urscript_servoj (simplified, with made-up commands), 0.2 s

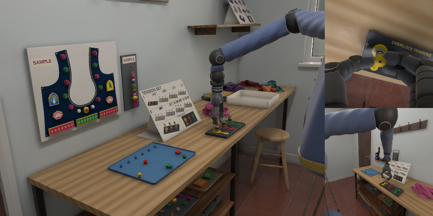R joints 105 56 -125 102 -66 3 -153, 724 -459 69, -1 0 -100, 29 -96 0, 17, tips 0 -21 158, 15 20 160, -15 18 160. Torso joints 733. Camera 3 915 581, 61 -75 -26, -78 -62 -4
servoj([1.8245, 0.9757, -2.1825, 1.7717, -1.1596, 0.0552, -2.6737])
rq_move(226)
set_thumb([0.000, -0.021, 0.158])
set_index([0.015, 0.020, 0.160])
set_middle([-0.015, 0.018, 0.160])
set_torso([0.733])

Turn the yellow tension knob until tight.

servoj([1.8250, 0.9763, -2.1756, 1.7698, -1.1668, 0.0600, -2.5229])
rq_move(251)
set_thumb([0.000, -0.020, 0.157])
set_index([0.015, 0.017, 0.159])
set_middle([-0.015, 0.016, 0.159])
set_torso([0.730])
